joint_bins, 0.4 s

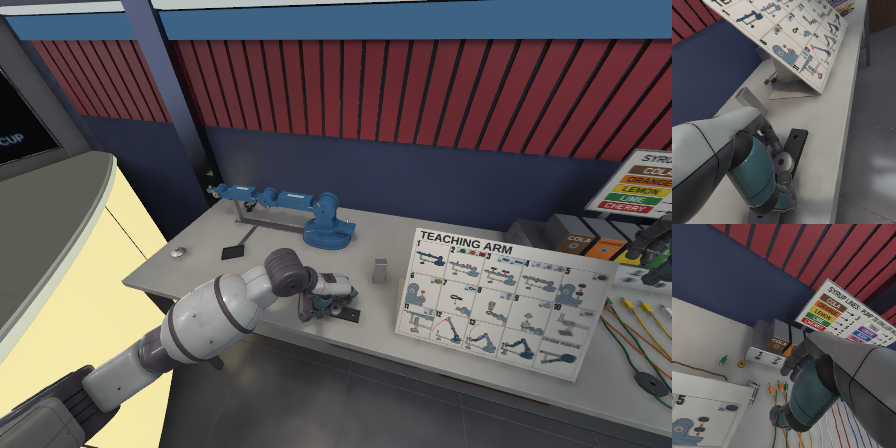R joints 111 101 -87 117 64 -68 51, 539 -641 1112, -1 0 -100, 86 -50 -1, 54, tips 21 21 153, 30 95 154, 5 96 154. L joints 48 38 -47 122 47 -70 2, 549 25 861, 0 0 -100, -55 84 0, 18, tips 24 -31 134, 25 -83 136, 9 -54 93. Torso joints 502. Base. Head 3 39. Camera 187 5 1482, 78 4 -63, 5 -100 0

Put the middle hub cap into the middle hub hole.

128 128 128 128 128 128 128 117 128 128 128 128 128 128 128 128 128 128 128 128 128 128 128 128 2 129 120 126 130 135 125 128 128 123 128 128 128 128 128 128
